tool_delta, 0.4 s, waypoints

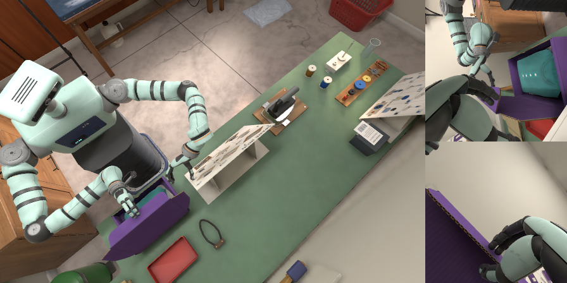R -328 844 43, 59 40 -70, 26 -92 -30, 24, tips 13 21 104, 18 57 105, 3 59 106. L -154 801 164, 10 72 -68, 99 -3 11, 60, tips 12 -3 105, 17 -75 105, 4 -76 106. Base. Camera 1078, -4 93 36, 100 5 0

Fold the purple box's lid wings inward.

R499512462498500500495t500500500i500497499m500494499 L500500501500500500499t500500500i500500500m500500500 B500500500
